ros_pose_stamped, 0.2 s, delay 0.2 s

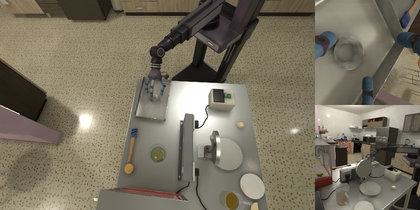R 717 175 81, 57 48 -66, 81 -45 37, 89, tips 0 -54 147, 45 26 147, -45 26 147. Camera 969 620 922, -23 -39 -89, -78 63 -7
pose: {position: {x: 0.7168, y: 0.1753, z: 0.0808}, orientation: {x: -0.747, y: -0.523, z: -0.409, w: 0.035}}
gripper: {position: 0.0892}
thumb: {thumb_x: 0.0000, thumb_y: -0.0541, thumb_z: 0.1466}
index: {index_x: 0.0448, index_y: 0.0260, index_z: 0.1466}
middle: {middle_x: -0.0448, middle_y: 0.0262, middle_z: 0.1467}

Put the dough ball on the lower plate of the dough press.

pose: {position: {x: 0.7167, y: 0.1754, z: 0.0987}, orientation: {x: -0.731, y: -0.512, z: -0.449, w: 0.039}}
gripper: {position: 0.0957}
thumb: {thumb_x: 0.0000, thumb_y: -0.0558, thumb_z: 0.1465}
index: {index_x: 0.0483, index_y: 0.0284, index_z: 0.1466}
middle: {middle_x: -0.0486, middle_y: 0.0277, middle_z: 0.1466}
